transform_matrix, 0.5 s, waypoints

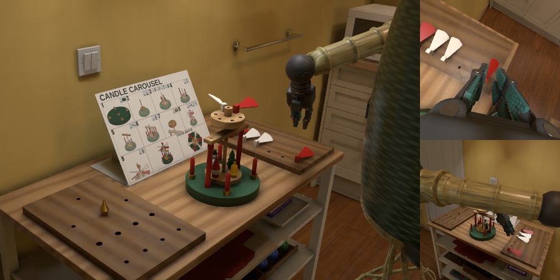R 440 -585 181, -2 -50 -87, -100 5 0, 20. Base. Camera 143 893 752, 36 -84 -41, -91 -41 6
matrix: -0.042 -0.999 -0.023 0.440 -0.867 0.048 -0.496 -0.585 0.496 -0.001 -0.868 0.181; gripper: 0.020
base: 0.000 0.000 0.000

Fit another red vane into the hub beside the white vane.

matrix: -0.219 -0.968 -0.121 0.433 -0.841 0.250 -0.480 -0.597 0.495 -0.004 -0.869 0.088
